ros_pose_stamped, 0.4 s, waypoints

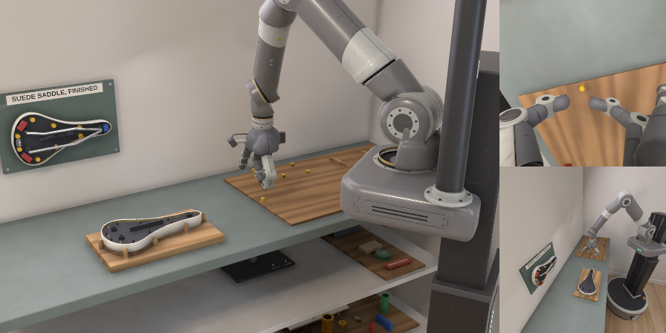R 514 -203 65, 0 0 -100, 67 -74 0, 30, tips 0 -33 158, 30 124 157, 0 20 160, -30 124 157. Base. Camera -241 1350 803, 42 -83 -37, -89 -46 -1
pose: {position: {x: 0.5142, y: -0.2028, z: 0.0655}, orientation: {x: -0.934, y: -0.357, z: 0.001, w: 0.001}}
gripper: {position: 0.0304}
thumb: {thumb_x: 0.0000, thumb_y: -0.0333, thumb_z: 0.1585}
index: {index_x: 0.0303, index_y: 0.1245, index_z: 0.1568}
middle: {middle_x: 0.0000, middle_y: 0.0204, middle_z: 0.1603}
ring: {ring_x: -0.0303, ring_y: 0.1245, ring_z: 0.1571}
base: {forward: 0.0000, left: 0.0000, turn_left: 0.000}

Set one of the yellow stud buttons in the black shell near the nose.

pose: {position: {x: 0.5135, y: -0.2026, z: 0.0601}, orientation: {x: -0.934, y: -0.356, z: 0.001, w: -0.001}}
gripper: {position: 0.0197}
thumb: {thumb_x: 0.0000, thumb_y: -0.0232, thumb_z: 0.1583}
middle: {middle_x: 0.0000, middle_y: 0.0188, middle_z: 0.1603}
ring: {ring_x: -0.0303, ring_y: 0.1246, ring_z: 0.1570}
base: {forward: 0.0002, left: 0.0000, turn_left: 0.000}
